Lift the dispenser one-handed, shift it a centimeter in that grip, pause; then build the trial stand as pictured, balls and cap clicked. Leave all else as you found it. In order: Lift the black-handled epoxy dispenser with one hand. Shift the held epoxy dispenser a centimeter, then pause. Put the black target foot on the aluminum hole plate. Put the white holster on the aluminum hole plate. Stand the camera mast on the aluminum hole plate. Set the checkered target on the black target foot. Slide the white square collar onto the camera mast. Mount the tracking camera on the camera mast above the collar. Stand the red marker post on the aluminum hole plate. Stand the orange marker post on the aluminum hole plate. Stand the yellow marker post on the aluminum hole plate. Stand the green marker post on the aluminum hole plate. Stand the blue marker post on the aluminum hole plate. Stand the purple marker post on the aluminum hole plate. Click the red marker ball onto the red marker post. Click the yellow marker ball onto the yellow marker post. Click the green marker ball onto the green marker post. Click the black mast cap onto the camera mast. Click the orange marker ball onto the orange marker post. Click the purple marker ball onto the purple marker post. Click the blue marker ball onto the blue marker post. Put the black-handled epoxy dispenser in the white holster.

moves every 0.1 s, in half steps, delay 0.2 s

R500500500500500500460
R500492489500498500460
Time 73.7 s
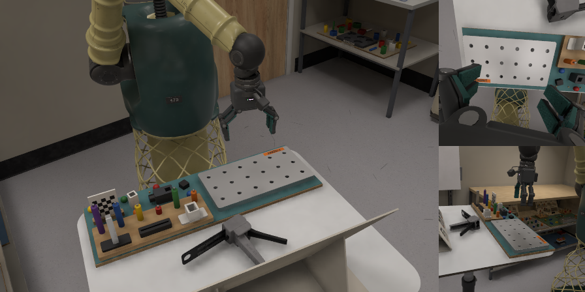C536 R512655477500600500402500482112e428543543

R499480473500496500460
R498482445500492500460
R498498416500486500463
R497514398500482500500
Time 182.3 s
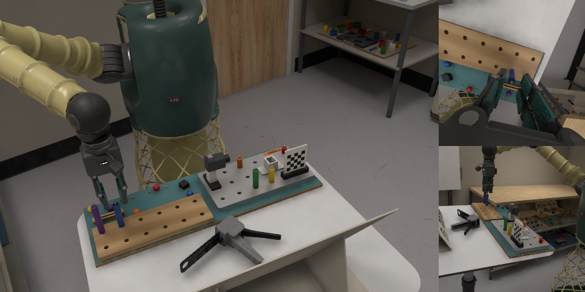C536 R428663430500600500408500460030e335584503

hold
hold
R497512501
R497526501
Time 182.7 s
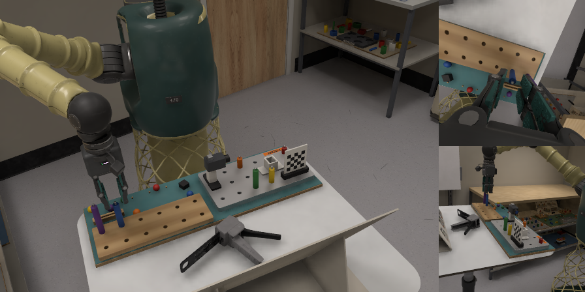C536 R428663430500600500408500460030e336584503

R499534502
R502534501
R501526503e500512491
R501516503e499512493
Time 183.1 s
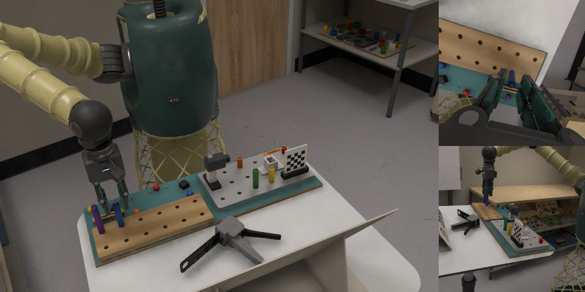C536 R428670430500600500408500460030e336585501

R500508500
hold
hold
R502498501499500502470
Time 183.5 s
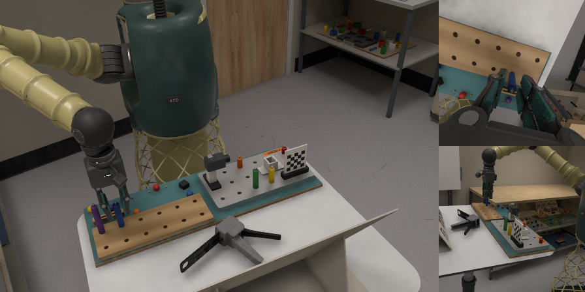C536 R427672430500600500408500460030e335587501

hold
R502500501500500500500
R500500500
hold
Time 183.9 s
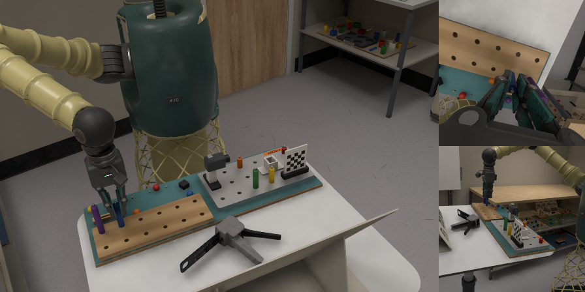C536 R428672430500600500408500460011e336587501

hold
hold
R502482501
R507464503
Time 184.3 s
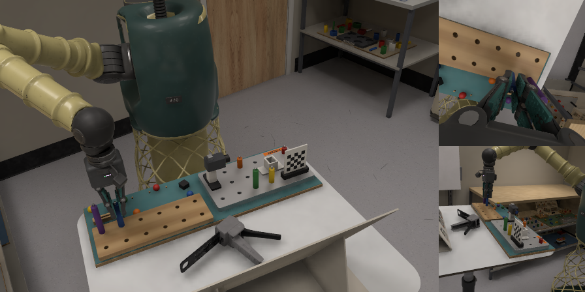C536 R428672430500600500408500460011e335587501

R532456512
R558460521e537478496
R582470527e551480489
R591482531e561482485
